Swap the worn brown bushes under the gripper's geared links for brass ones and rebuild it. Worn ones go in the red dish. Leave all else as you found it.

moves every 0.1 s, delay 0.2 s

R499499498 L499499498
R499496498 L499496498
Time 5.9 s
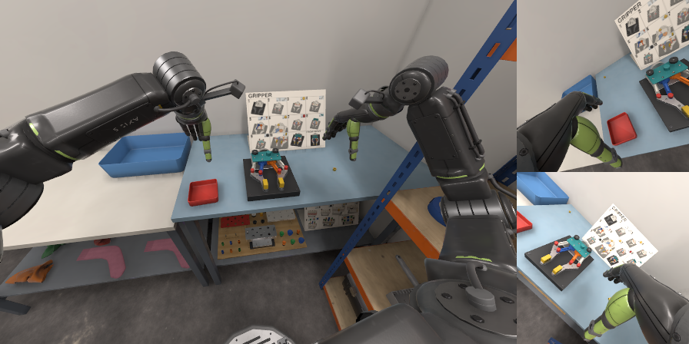C541 R562568361499600501467499595096t515488623i521606624m504606625r487607622l472604602e613572303 L465567358500600500533499406096t515512623i521394624m504394625r487393622l472396602e416538287 E481541

R499489499e500491501 L499489499e501491501
R499480499e500482500 L500481499e502482501
R500474499e500477500 L500475499e502477501
R500475498e499478501 L499476498e501477501
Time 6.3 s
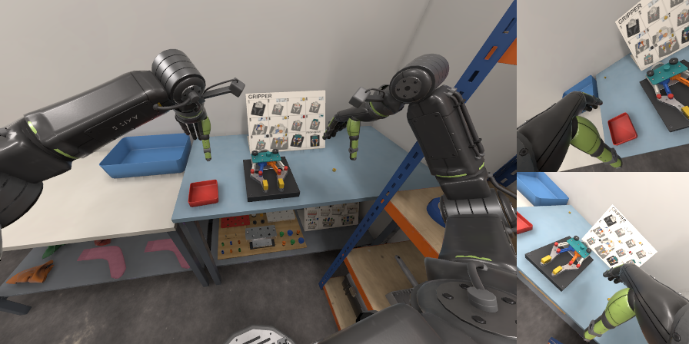C541 R562568361499600500467499594096t515488623i521606624m504606625r487607622l472604602e612573303 L464567358500600499533499406096t515512623i521394624m504394625r487393622l472396602e416539287 E481541

R499477498e500479500 L499477498e501478500
R499483498e502482498 L499483498e500483501
Re501491498 Le500492501
hold
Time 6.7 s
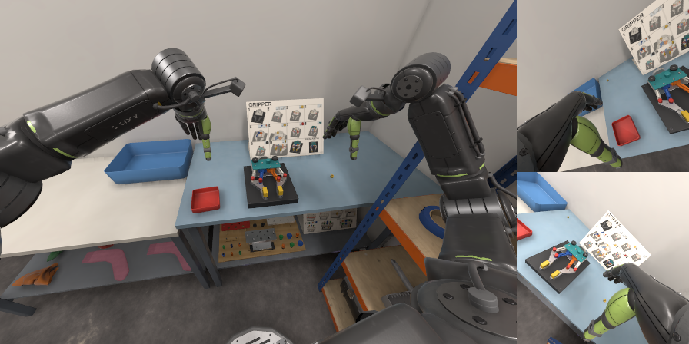C541 R562568361499600500467499594096t515488623i521606624m504606625r487607622l472604602e612572303 L465567358500600499533499406096t515512623i521394624m504394625r487393622l472396602e416538287 E481541

hold
hold
hold
hold
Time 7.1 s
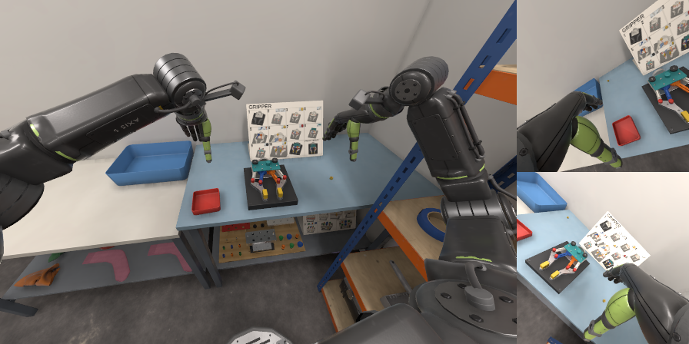C541 R563568361499600500467499595096t515488623i521606624m504606625r487607622l472604602e613573302 L465568358500600499533499406096t515512623i521394624m504394625r487393622l472396602e416538287 E481541

R499498499 L499498499r500501500
Li501500500m501500500r500518501l500505503
Li502500500r501547490l503533506
Li502500500m502500500r502561461l507560489
Lr502541450l507555459
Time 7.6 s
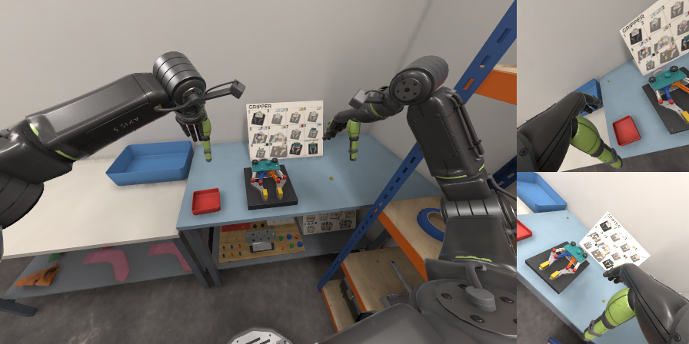C541 R562568361499600500467499594096t515488623i521606624m504606625r487607622l472604602e612572303 L465567358500600499533499406096t515512623i522395624m505394625r488407622l472400605e416538287 E481541

Lr501515460l502526455
Lr501502482l501504472
Ll500500493
Lr500500498l501500498
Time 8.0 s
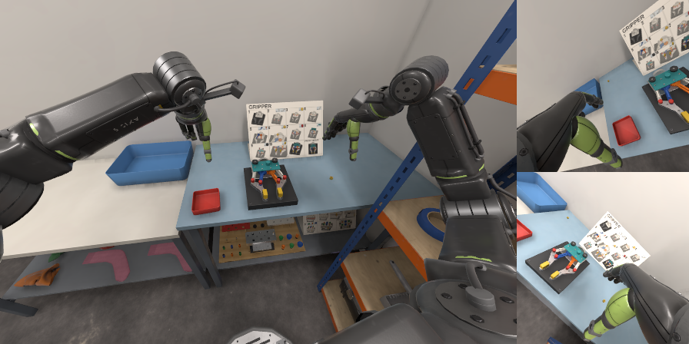C541 R562568361499600500467499594096t515488623i521606624m504606625r487607622l472604602e612572303 L465567358500600499533499406096t515512623i523394624m506394625r490460568l478461563e416538287 E481541

L500499498500500499500l501500498
L502501497500500497500l500499498
L505502497500499495500
L508504497499498492500e499504500
L512505496499497488500e497504499
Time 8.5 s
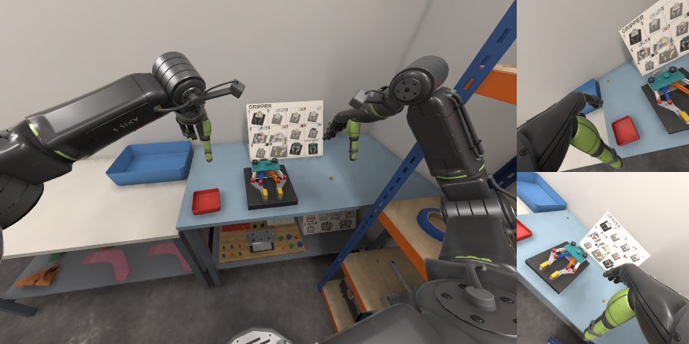C541 R562568361499600500467499594096t515488623i521606624m504606625r487607622l472604602e612572303 L466568358503600499533498406096t515512623i523394624m506394625r490460566l479461560e415539287 E481541

L515506494498497485500e497506500
L518506492497496483500e497508500
L520506491496494480500e495510499
L523505490494493477500e495512499
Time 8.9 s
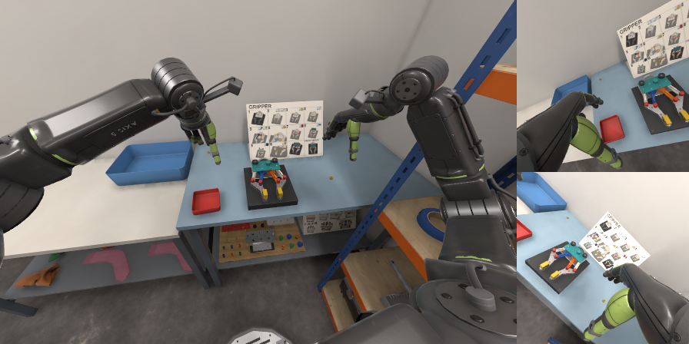C541 R562568361499600500467499594096t515488623i521606624m504606625r487607622l472604602e612573303 L472571356522598497536489407096t515512623i523394624m506394625r490460566l478461560e414542287 E481541

L525503489493492474500e495512499
L526502487491491472500e493514498
L527498485488489469500e493516498
L527494484485487467500e491516496
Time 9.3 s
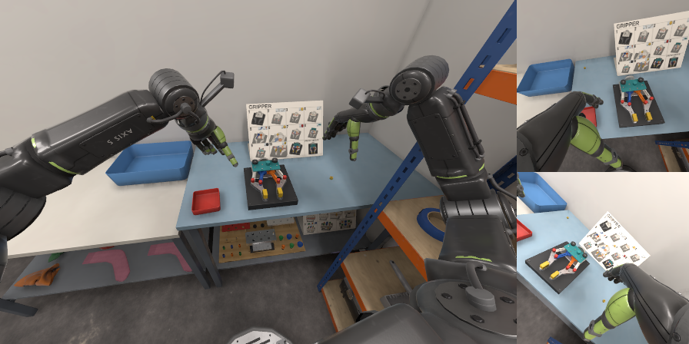C541 R562568361499600500467499595096t515488623i521606624m504606625r487607622l472604602e612572303 L483572353551586494539471413096t515512623i523394624m506394625r490460566l478461560e412545286 E481541

L525491483482486466500e492517496
L523486483478485464500e491519495
L520482483475485464500e492519495
L516478484471484463500e492521494
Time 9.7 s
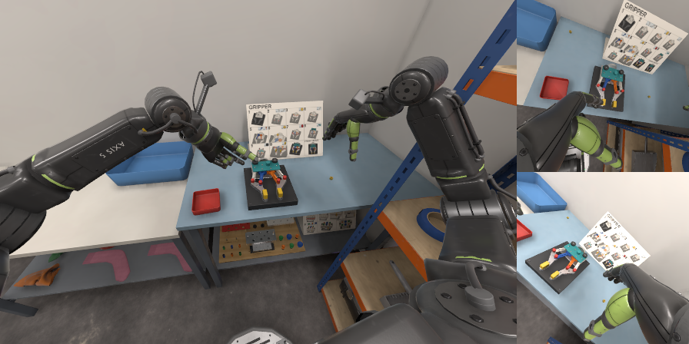C541 R562568361499600501467499595096t515488623i521606624m504606625r487607622l472604602e613572303 L496569347586550493531436430096t515512623i523394624m506394625r490460566l478461560e408552284 E481541

L512476486466484462500e491523492
L507474488462484461500e492521492
L503471491459485459500e491523490
L499468496458487456500e492523490
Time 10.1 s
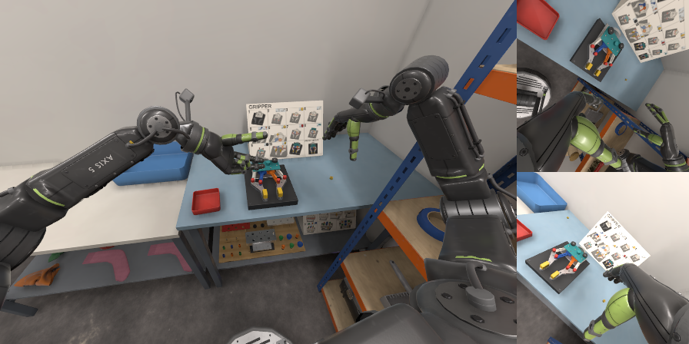C541 R562568361499600500467499594096t515488623i521606624m504606625r487607622l472604602e613572303 L505557341599489510492403477096t515512623i523394624m506394625r490460566l478461560e403563280 E481541

L497469504465489458500e496519493
L497474513476489464500e502515498
L499480520488487472500e506510502
L498487525496484479500e508505505
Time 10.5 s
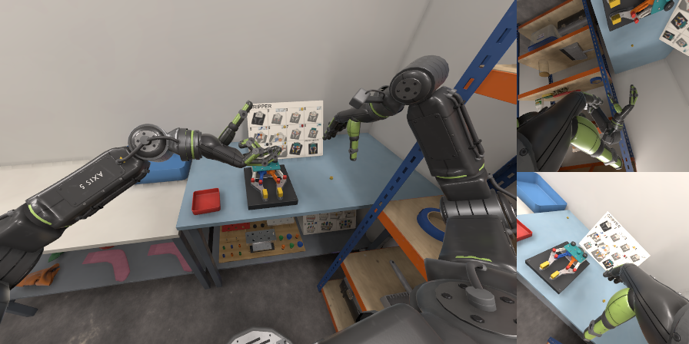C541 R563568361499600500467499594096t515488623i521606624m504606625r487607622l472604602e613572303 L504544342577452542441422519096t515512623i523394624m506394625r490460566l478461560e400569278 E481541

L494493528498481483500e508505505
L488499529495478484500e510506506
L480504529488478482500
L470511527478480478500
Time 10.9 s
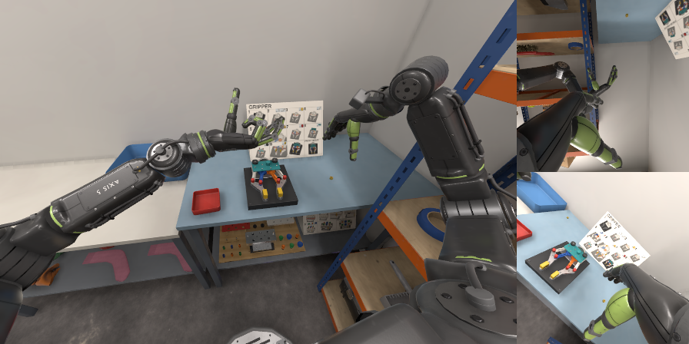C541 R563568361499600500467499595096t515488623i521606624m504606625r487607622l472604602e612572303 L501538356539436566412453507096t515512623i523394624m506394625r490460566l478461560e404572279 E481541

L464518523469483473500e500506498
L463524516465486471500e498508496
L467530509464489470500e497509495
L472535503464491471500e497509495
